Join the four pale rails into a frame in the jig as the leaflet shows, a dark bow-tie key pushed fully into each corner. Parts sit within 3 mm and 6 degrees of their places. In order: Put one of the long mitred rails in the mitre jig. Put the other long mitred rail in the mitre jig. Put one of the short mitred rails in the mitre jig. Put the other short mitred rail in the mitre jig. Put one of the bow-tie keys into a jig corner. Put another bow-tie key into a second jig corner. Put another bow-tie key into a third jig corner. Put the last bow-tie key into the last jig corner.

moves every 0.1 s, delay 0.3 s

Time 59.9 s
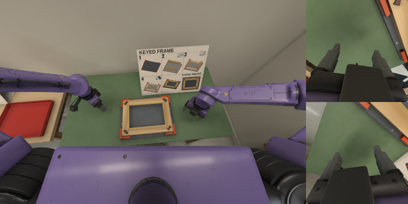C564 R556654306499600501423499564080e623558278 L421654318500600500577500436080e385536275 E500564

hold
hold
hold
hold
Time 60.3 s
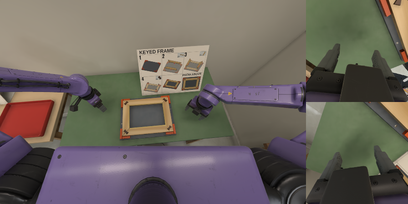C564 R558654306500600501423500564080e625558275 L422654318500600500577500436080e386536275 E500564

hold
hold
hold
hold
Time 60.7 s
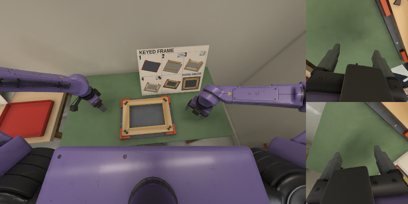C564 R558654306500600501423500564080e625558275 L422654318500600500577500436080e386536275 E500564

hold
hold
hold
hold
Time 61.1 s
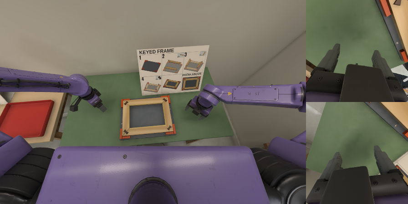C564 R558654306500600501423500564080e625558275 L422654318500600500577500436080e386536275 E500564

done
